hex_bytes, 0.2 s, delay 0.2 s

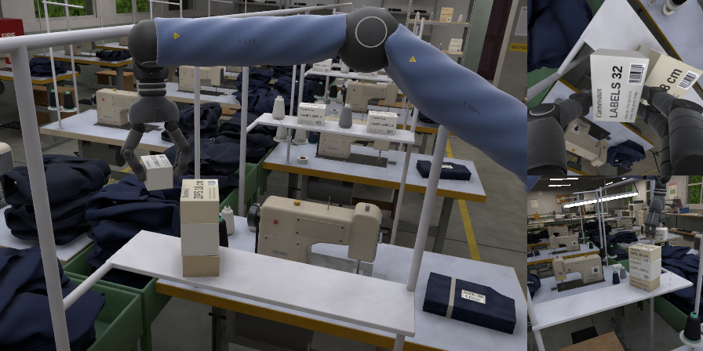R -226 408 983, 6 99 -15, 92 0 40, 53, tips 0 -38 176, 15 38 178, -15 38 178. Camera 670, 2 38 92, 100 -5 0

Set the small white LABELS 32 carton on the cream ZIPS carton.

7B294F7E182E7FA944BE8800800800800800800800800800
